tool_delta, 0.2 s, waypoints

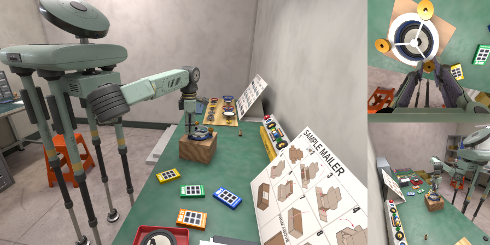R 20 376 796, 0 100 0, 7 0 -100, 24. Base. Camera 533, -1 40 92, 100 2 0

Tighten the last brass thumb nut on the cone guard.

R500500500500500490477 B500500500
